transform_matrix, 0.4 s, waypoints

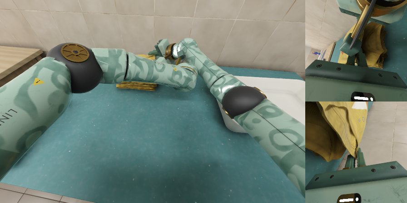R 824 5 109, 60 69 -40, 4 48 88, 8. L 694 11 111, 78 53 -34, -4 -50 -87, 8. Base. Head 0 49. Camera 225 0 418, 66 0 -75, 0 -100 0
right matrix: -0.800 0.038 0.599 0.824 0.542 0.476 0.693 0.005 -0.258 0.879 -0.401 0.109; gripper: 0.008
left matrix: 0.629 -0.036 0.776 0.694 -0.686 -0.496 0.533 0.011 0.366 -0.868 -0.336 0.111; gripper: 0.008
base: 0.000 0.000 0.000
head: -0.001 0.851

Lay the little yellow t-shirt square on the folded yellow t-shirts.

right matrix: -0.798 0.034 0.602 0.823 0.550 0.449 0.704 0.000 -0.246 0.893 -0.377 0.097; gripper: 0.006
left matrix: 0.626 -0.028 0.779 0.694 -0.697 -0.468 0.543 0.006 0.349 -0.884 -0.313 0.099; gripper: 0.006
head: -0.002 0.851
